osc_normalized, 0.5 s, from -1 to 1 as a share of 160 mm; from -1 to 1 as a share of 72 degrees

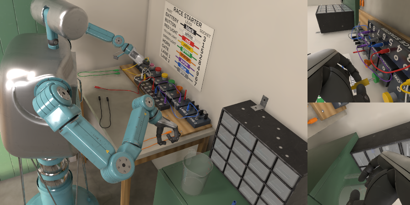R 502 -199 134, 7 -42 -91, 99 16 0, 12, tips 18 28 107, 17 66 108, 6 44 75. L 545 443 162, 74 26 -62, -35 94 -2, 1, tips 18 -34 106, 19 -56 108, 7 -45 62. Base. Camera 153 -1061 994, 24 78 -58, 97 -23 9

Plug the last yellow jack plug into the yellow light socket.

[0.000, 0.000, 0.000, 0.000, 0.000, 0.000, 0.76, 0.000, 0.000, 0.000, 0.000, 0.000, 0.000, 0.000, 0.000, 0.000, 0.482, 0.122, -0.280, 0.029, -0.087, -0.061, 1.00, 0.000, 0.000, 0.000, 0.000, 0.000, 0.000, 0.000, 0.000, 0.000, 0.000, 0.000, 0.000]
